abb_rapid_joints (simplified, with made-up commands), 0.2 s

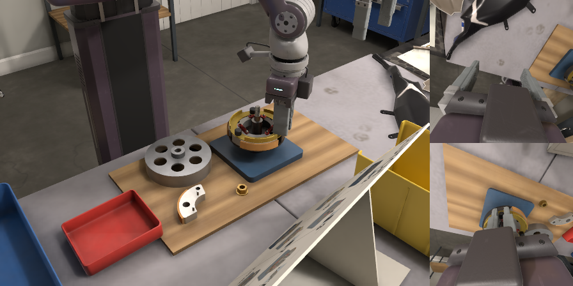R joints -33 65 21 56 0 38 0, 481 85 90, 0 0 -100, 54 -84 0, 13. L joints 32 34 25 94 0 26 -21, 403 400 193, 1 1 -100, 18 -98 -1, 94. Torso joints 789. Base. Camera 1022 -412 596, -68 42 -60, 54 84 -2
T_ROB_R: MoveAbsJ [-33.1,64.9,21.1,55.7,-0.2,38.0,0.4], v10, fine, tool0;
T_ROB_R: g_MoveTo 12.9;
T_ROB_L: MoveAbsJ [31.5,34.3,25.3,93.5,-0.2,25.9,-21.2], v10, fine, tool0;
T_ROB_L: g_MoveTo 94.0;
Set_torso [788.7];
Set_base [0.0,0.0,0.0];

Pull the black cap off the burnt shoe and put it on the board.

T_ROB_R: MoveAbsJ [-33.1,63.2,21.3,56.9,0.0,38.3,0.2], v50, fine, tool0;
T_ROB_R: g_MoveTo 0.3;
T_ROB_L: MoveAbsJ [31.5,34.3,25.3,93.6,-0.2,25.9,-21.2], v10, fine, tool0;
Set_base [0.0,0.1,0.0];
